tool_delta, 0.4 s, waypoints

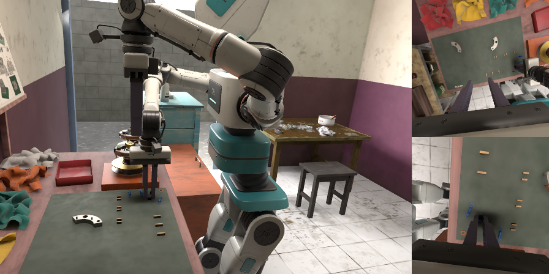R -157 495 936, 0 100 0, -97 0 -24, 13. L -147 191 685, 0 100 0, -19 0 98, 44. Base. Camera 1368, 2 29 96, 100 -7 0

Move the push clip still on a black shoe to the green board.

R500500501500500500515 L500500500 B500500500
